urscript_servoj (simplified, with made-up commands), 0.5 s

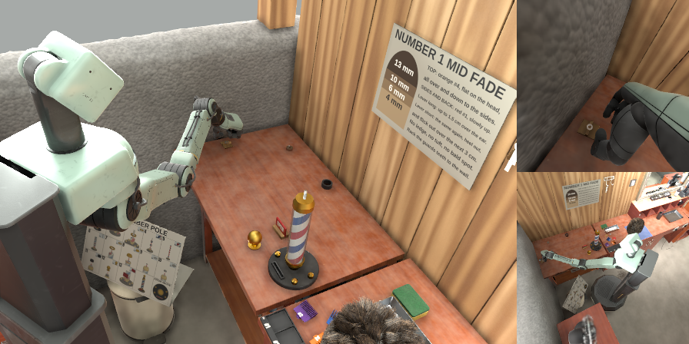R joints -19 51 55 -19 -70 57, 870 236 827, 16 26 -95, 86 -52 0, 14, tips 22 33 129, 23 80 131, 8 52 89, -13 48 79. Torso joints 494. Base. Camera -323 -575 1836, 68 37 -64, 51 -86 5
servoj([-0.3365, 0.8849, 0.9661, -0.3355, -1.2234, 0.9953])
rq_move(223)
set_thumb([0.022, 0.033, 0.129])
set_index([0.023, 0.080, 0.131])
set_middle([0.008, 0.052, 0.089])
set_ring([-0.013, 0.048, 0.079])
set_torso([0.494])
set_base([0.000, 0.000, 0.0000])

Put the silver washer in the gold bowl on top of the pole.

servoj([-0.3366, 0.8877, 0.9793, -0.3338, -1.2383, 0.9900])
set_index([0.023, 0.080, 0.130])
set_ring([-0.014, 0.048, 0.080])
set_torso([0.462])
set_base([0.000, 0.000, 0.0004])
